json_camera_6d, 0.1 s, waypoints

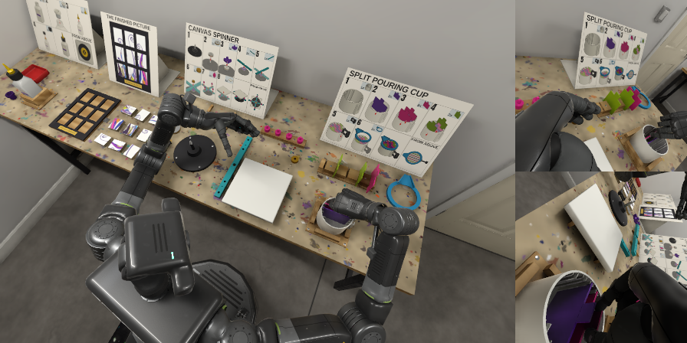R 271 117 834, 12 9 99, -92 -37 14, 12, tips 16 27 124, 16 63 126, 7 45 63, -10 43 56, -22 42 51. L -45 -90 769, 63 77 10, -66 60 -45, 96, tips 15 12 123, 21 -106 124, 4 -106 125, -13 -107 122, -28 -104 102. Camera 899, -2 -47 -88
{"right": {"position": [0.271, 0.117, 0.834], "rotation": [-0.376, 0.926, -0.041, -0.919, -0.367, 0.144], "gripper": 0.012, "thumb": [0.016, 0.027, 0.124], "index": [0.016, 0.063, 0.126], "middle": [0.007, 0.045, 0.063], "ring": [-0.010, 0.043, 0.056], "little": [-0.022, 0.042, 0.051]}, "left": {"position": [-0.045, -0.090, 0.769], "rotation": [0.409, -0.215, -0.887, -0.665, 0.596, -0.451], "gripper": 0.096, "thumb": [0.015, 0.012, 0.123], "index": [0.021, -0.106, 0.124], "middle": [0.004, -0.106, 0.125], "ring": [-0.013, -0.107, 0.122], "little": [-0.028, -0.104, 0.102]}}

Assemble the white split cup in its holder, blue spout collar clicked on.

{"right": {"position": [0.271, 0.116, 0.832], "rotation": [-0.376, 0.926, -0.040, -0.919, -0.367, 0.143], "gripper": 0.013, "thumb": [0.016, 0.026, 0.124], "index": [0.016, 0.064, 0.125], "middle": [0.007, 0.045, 0.063], "ring": [-0.010, 0.043, 0.056], "little": [-0.021, 0.040, 0.052]}, "left": {"position": [-0.045, -0.090, 0.769], "rotation": [0.409, -0.215, -0.887, -0.664, 0.596, -0.451], "gripper": 0.096, "thumb": [0.015, 0.012, 0.123], "index": [0.021, -0.106, 0.124], "middle": [0.004, -0.106, 0.125], "ring": [-0.013, -0.107, 0.122], "little": [-0.028, -0.104, 0.102]}}
